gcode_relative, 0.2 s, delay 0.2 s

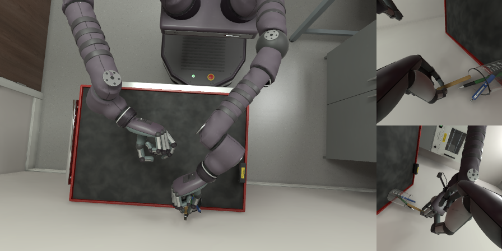R 762 -149 235, 92 24 -31, -24 97 4, 9, tips 16 24 121, 16 61 122, 7 35 80, -9 32 70, -22 32 62. L 908 -59 186, 88 0 -47, -1 100 -1, 0, tips 16 -29 140, 15 -50 140, 7 -36 73, -9 -34 64, -22 -33 57. Camera 718 -56 1011, -9 -1 -100, -6 100 -1

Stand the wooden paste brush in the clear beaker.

T1 G91 G1 X0.0 Y0.0 Z0.0 A0.0 B0.0 C0.0 S9.2
T2 G91 G1 X-3.2 Y0.6 Z-22.2
